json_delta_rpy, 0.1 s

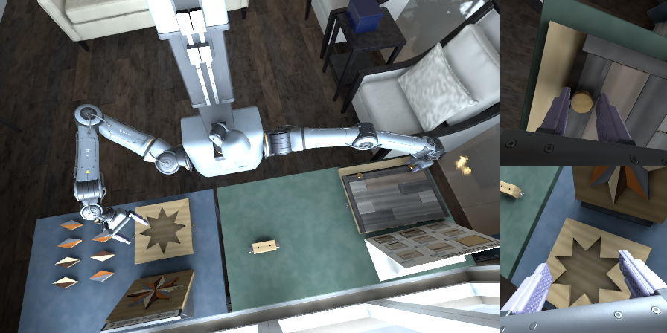R 294 -436 219, 35 45 -82, 56 -80 -20, 94. L 170 932 57, 1 7 -100, 99 14 2, 37. Base. Camera 582 48 1331, -41 4 -91, 17 98 -4

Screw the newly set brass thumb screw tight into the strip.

{"left": {"rotation": {"roll": 0.0, "pitch": -0.8, "yaw": 12.1}}}
